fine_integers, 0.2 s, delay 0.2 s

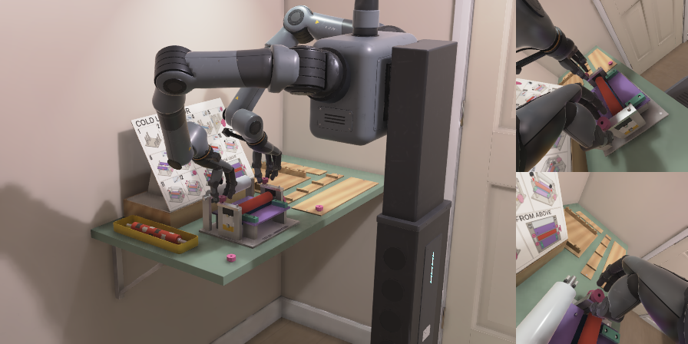R 444 -123 129, 0 0 -100, -3 -100 0, 33, tips 17 22 124, 26 71 125, 6 71 124, -13 40 66. L 444 90 127, -1 1 -100, 3 100 1, 32, tips 17 -22 123, 26 -71 125, 6 -71 125, -13 -40 66. Base. Camera -739 1519 799, 56 -77 -31, -81 -59 0
44372,-12331,12857,-31370,516,29,3267,1679,2194,12393,2575,7142,12480,560,7079,12450,-1311,4019,6636,44371,8990,12695,-434,-31301,-144,3206,1703,-2241,12328,2572,-7100,12453,560,-7094,12482,-1313,-4047,6635,0,0,0

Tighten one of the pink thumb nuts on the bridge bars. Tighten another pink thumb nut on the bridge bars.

44382,-12360,12887,-28605,-13035,-21,3264,1694,2178,12391,2628,7143,12479,560,7072,12453,-1326,4017,6647,44510,8686,12880,13005,-28567,0,3194,1710,-2232,12330,2617,-7121,12451,560,-7032,12483,-1335,-4054,6564,2,0,-6
